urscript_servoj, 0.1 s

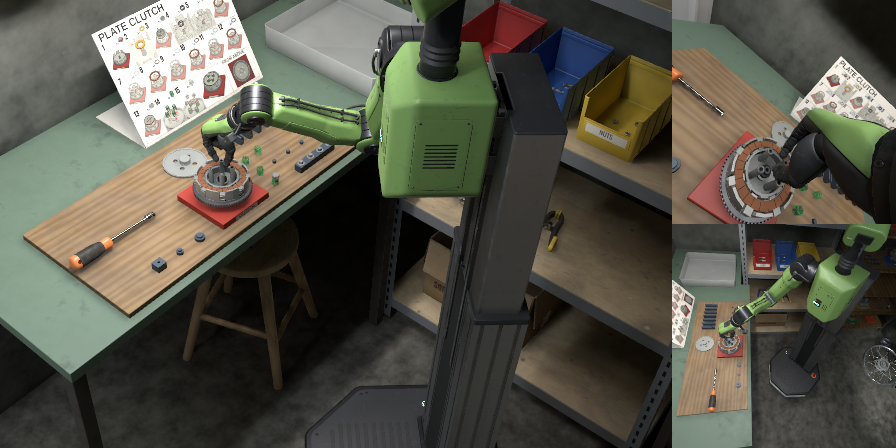R joints 0 27 122 -96 45, 442 -332 984, -3 -4 -100, 77 -64 0, 6, tips 15 32 124, 16 61 125, 6 44 70, -10 41 63. Torso joints 826. Base. Camera 318 1284 2317, -6 -72 -69, -100 5 4
servoj([0.0087, 0.4770, 2.1228, -1.6779, 0.7783])
rq_move(239)
set_thumb([0.015, 0.032, 0.124])
set_index([0.016, 0.061, 0.125])
set_middle([0.006, 0.044, 0.070])
set_ring([-0.010, 0.041, 0.063])
set_torso([0.826])
set_base([0.000, 0.000, 0.0000])

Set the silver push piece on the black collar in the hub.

servoj([0.0080, 0.4781, 2.1211, -1.6764, 0.7782])
rq_move(240)
set_index([0.015, 0.062, 0.126])
set_middle([0.006, 0.044, 0.074])
set_ring([-0.010, 0.041, 0.066])
set_base([0.000, 0.000, 0.0002])
